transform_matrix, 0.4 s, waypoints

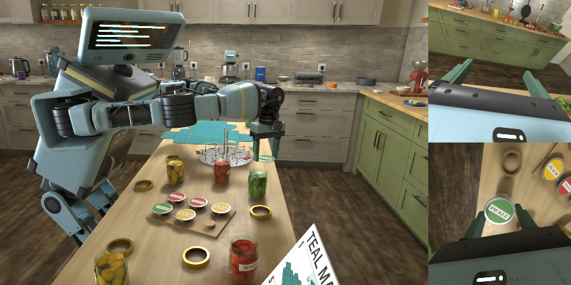R 649 -70 172, 0 0 -100, -84 -55 0, 65. L 588 286 250, 96 2 -27, 2 -100 0, 110. Base. Camera 637 -1065 553, -16 93 -32, 99 17 1
right matrix: 0.550 -0.835 -0.003 0.649 -0.835 -0.550 -0.003 -0.070 0.001 0.004 -1.000 0.172; gripper: 0.065
left matrix: 0.269 0.021 0.963 0.588 0.004 -1.000 0.021 0.286 0.963 -0.002 -0.269 0.250; gripper: 0.110
base: 0.000 0.000 0.000

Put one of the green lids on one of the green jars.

right matrix: 0.551 -0.834 -0.003 0.643 -0.834 -0.551 -0.003 -0.061 0.001 0.005 -1.000 0.166; gripper: 0.061
left matrix: 0.269 0.021 0.963 0.588 0.004 -1.000 0.021 0.286 0.963 -0.002 -0.269 0.249
